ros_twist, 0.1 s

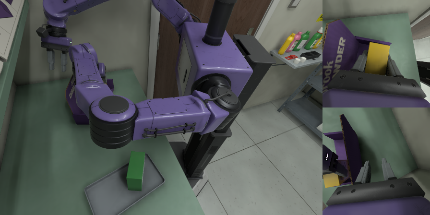R 638 -42 177, 13 42 -90, 98 5 17, 34. L 492 -62 109, 1 -50 -87, -100 -3 1, 49. Base. Camera 278 560 616, -10 -67 -74, -99 4 10

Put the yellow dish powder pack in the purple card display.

right_twist: {linear: {x: 0.000, y: 0.000, z: 0.000}, angular: {x: 0.00, y: 0.00, z: 0.00}}
right_gripper: {position: 0.034}
left_twist: {linear: {x: -0.001, y: 0.006, z: -0.040}, angular: {x: 0.00, y: 0.00, z: 0.00}}
left_gripper: {position: 0.039}
cmd_vel: {linear: {x: 0.000, y: 0.000}, angular: {z: 0.00}}
